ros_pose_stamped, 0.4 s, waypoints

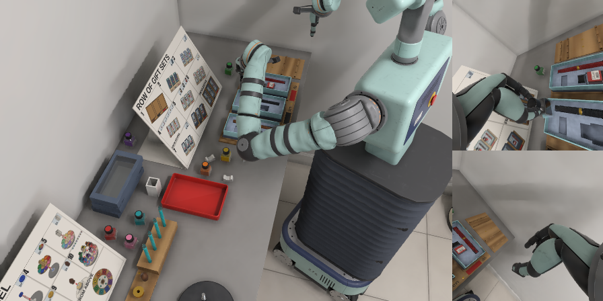R 360 -81 328, 0 0 -100, 50 -87 0, 23, tips 13 14 105, 13 64 105, 5 36 62. L 512 85 145, -1 0 -100, -93 37 0, 10, tips 15 -23 104, 15 -54 105, 6 -38 53. Base. Camera -126 974 1142, 38 -47 -79, -78 -62 0
right_pose: {position: {x: 0.3600, y: -0.0811, z: 0.3278}, orientation: {x: 0.966, y: 0.259, z: -0.001, w: 0.001}}
right_gripper: {position: 0.0231}
right_thumb: {thumb_x: 0.0130, thumb_y: 0.0144, thumb_z: 0.1045}
right_index: {index_x: 0.0130, index_y: 0.0639, index_z: 0.1052}
right_middle: {middle_x: 0.0053, middle_y: 0.0365, middle_z: 0.0622}
left_pose: {position: {x: 0.5122, y: 0.0846, z: 0.1452}, orientation: {x: 0.561, y: -0.828, z: 0.000, w: 0.003}}
left_gripper: {position: 0.0100}
left_thumb: {thumb_x: 0.0147, thumb_y: -0.0234, thumb_z: 0.1042}
left_index: {index_x: 0.0148, index_y: -0.0538, index_z: 0.1053}
left_middle: {middle_x: 0.0056, middle_y: -0.0382, middle_z: 0.0526}
base: {forward: 0.0000, left: 0.0000, turn_left: 0.000}

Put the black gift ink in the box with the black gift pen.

right_pose: {position: {x: 0.3602, y: -0.0815, z: 0.3277}, orientation: {x: 0.966, y: 0.259, z: -0.001, w: 0.000}}
right_gripper: {position: 0.0227}
right_thumb: {thumb_x: 0.0138, thumb_y: 0.0141, thumb_z: 0.1045}
right_index: {index_x: 0.0125, index_y: 0.0633, index_z: 0.1052}
right_middle: {middle_x: 0.0053, middle_y: 0.0365, middle_z: 0.0624}
left_pose: {position: {x: 0.5208, y: 0.0451, z: 0.1461}, orientation: {x: 0.537, y: -0.843, z: 0.002, w: 0.004}}
left_gripper: {position: 0.0000}
left_thumb: {thumb_x: 0.0158, thumb_y: -0.0414, thumb_z: 0.0983}
left_index: {index_x: 0.0162, index_y: -0.0357, index_z: 0.0987}
left_middle: {middle_x: 0.0057, middle_y: -0.0382, middle_z: 0.0525}
base: {forward: -0.0051, left: 0.0102, turn_left: 0.053}
